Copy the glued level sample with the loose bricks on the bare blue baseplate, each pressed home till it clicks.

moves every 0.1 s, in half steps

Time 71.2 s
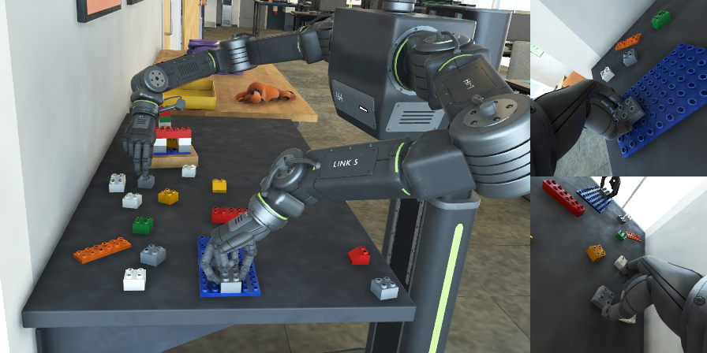C521 R437604534500600500498500400052t513507605i520571606m505572605r492534555l482533550e485545610 L493610433499600500599501512025t514481604i521443605m503443605r492464547l481464542e570538390

R502548499 L503502501t500501500i500499500m501499500
R504528498 L503502501t500501500i500499500m500499500
R504512498500500500500t500506500i500495500m500494500 Lt500501500i500498500m500498500
R503502501t500511500i500490500m500489500 Lt500502500i500497500m500498500
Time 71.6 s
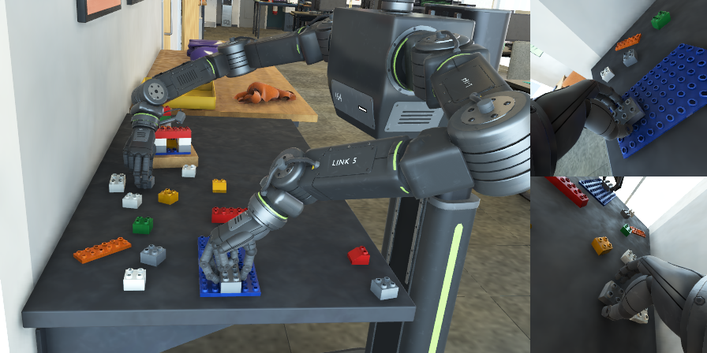C521 R437611534500600500497500400050t513508605i520571606m505571605r492534555l482533550e485547609 L493610433500600500599500512030t513483604i521441605m504441605r492464547l481464542e570537390

Rt500512500i500489500m500488500 Lt500508500i500490500m501491500r500501503l501501503
Rt500501500i500498500m500498500 Lt500509500i499488500m501491500l500501503
Rt501512498i500494499m500494499r500500499l500500499 Lt500509500i499488500r500501506
Rt500501500i500497500m500497500r500500501l501500500 Lt499503500i499494500m501495501r500501504l501501504
